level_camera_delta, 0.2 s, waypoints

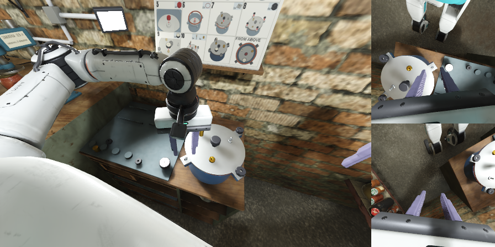R 412 279 115, 0 100 0, -57 0 82, 50. L -4 351 217, 1 100 0, -100 1 -8, 47. Base. Head 25 46. Camera 566, 0 72 69, 100 0 0

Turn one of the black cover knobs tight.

R500500500500500500500 L439513516499486502500 B500500500
